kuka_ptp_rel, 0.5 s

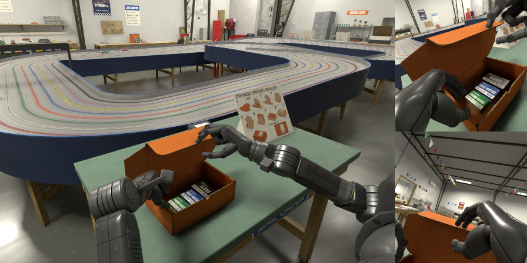R joints 24 24 -36 121 -15 -32 61, 519 -27 208, 70 54 -48, 56 0 83, 29, tips 15 25 124, 24 67 125, 6 72 124, -10 40 64, -22 39 56. L joints 28 23 -12 104 58 -70 5, 511 113 98, 1 -52 -85, -89 39 -25, 26, tips 15 -27 124, 23 -67 125, 6 -68 125, -10 -40 66, -21 -39 60. Torso joints 276. Base. Camera 54 364 534, 71 -57 -42, -62 -79 1

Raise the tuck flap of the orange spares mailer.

R: PTP_REL {A1 3.44, A2 8.44, A3 2.71, A4 7.52, A5 15.10, A6 -11.96, A7 3.63}
R: GRIP(27.2)
R: SET_middle({middle_x -0.3, middle_y -1.0, middle_z 0.4})
R: SET_ring({ring_x 0.1, ring_y -0.2, ring_z 0.0})
R: SET_little({little_x 0.5, little_y -0.1, little_z 2.8})
L: PTP_REL {A1 1.96, A2 0.73, A3 2.92, A4 2.51, A5 0.45, A6 -4.21, A7 4.10}
L: GRIP(39.7)
